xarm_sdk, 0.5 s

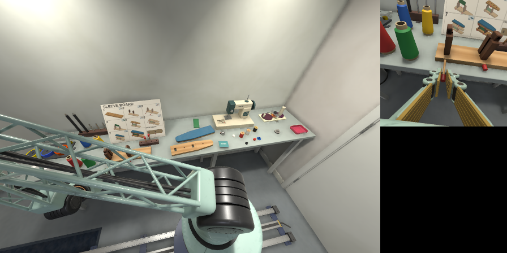R 723 171 28, 57 -51 -65, -67 -75 0, 13. Base. Camera 30 146 850, 44 -56 -70, -79 -61 0
arm.set_servo_cartesian([723.1, 171.3, 28.0, -179.8, -49.7, -41.9])
arm.set_gripper_position(64)
base.move(0.0, 0.0, 0.0)

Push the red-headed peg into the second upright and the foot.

arm.set_servo_cartesian([723.7, 170.3, 41.0, -179.8, -49.5, -41.9])
arm.set_gripper_position(375)
